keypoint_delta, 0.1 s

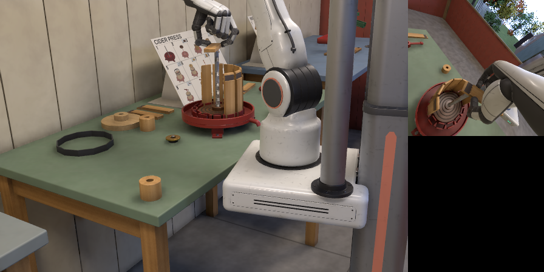R 31 270 1587, 3 100 -6, 98 -4 -20, 16, tips 24 40 154, 24 92 156, 9 64 89, -15 61 79, -31 60 72. Base. Camera 1302, -1 34 94, 100 3 0

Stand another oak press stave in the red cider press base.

R500508499514499497485500503t501509497i502491497m500500500r500500500l501499501 B500500500
